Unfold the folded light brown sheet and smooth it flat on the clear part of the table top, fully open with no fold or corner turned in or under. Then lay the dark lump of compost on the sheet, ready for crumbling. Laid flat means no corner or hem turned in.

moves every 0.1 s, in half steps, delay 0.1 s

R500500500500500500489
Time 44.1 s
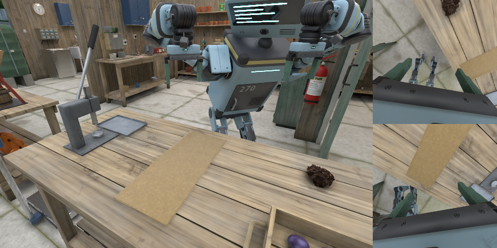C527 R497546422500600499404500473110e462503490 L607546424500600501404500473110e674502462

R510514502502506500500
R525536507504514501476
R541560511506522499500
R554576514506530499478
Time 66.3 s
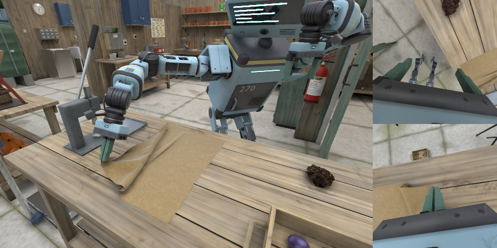C527 R423603373474584453413500549003e455539471 L607546424500600501404500473110e674502462

R433554506
R452546504500500500500
R464532504
R472520506500500502521
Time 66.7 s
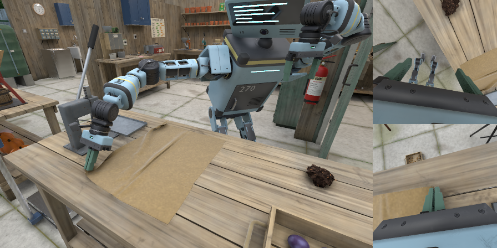C527 R409614375473584453413500550003e456548467 L607546424500600501404500473110e674502462

R478512507
R484508507500500500500
R485504505
R483502504
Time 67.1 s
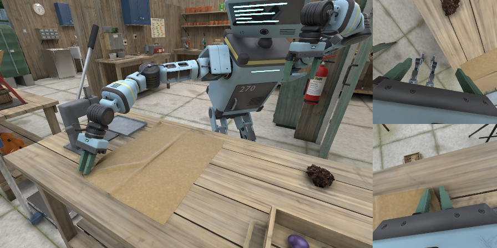C527 R404616376473584453413500550024e456550466 L607546424500600501404500473110e674502462

R480502506
R480502508
R478502507
R478502506
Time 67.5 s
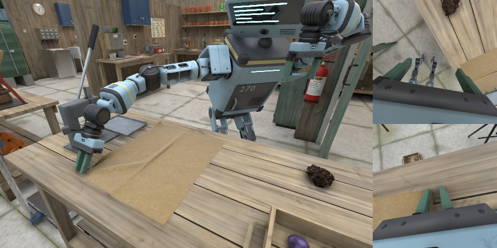C527 R400617378473584453413500550024e457552465 L607546424500600501404500473110e674502462

R487504503
R496506501
hold
hold
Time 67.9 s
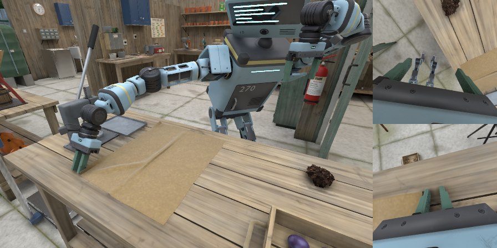C527 R398617378473584453413500550024e457554464 L607546424500600501404500473110e674502462

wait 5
R498500500
R496488501
R495474503
R498470518
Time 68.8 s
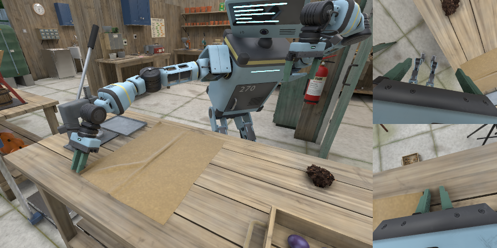C527 R397615379473584453413500550024e457552465 L607546424500600501404500473110e674502462

R507472534
R528460539e485410548
R552448536
R551454530
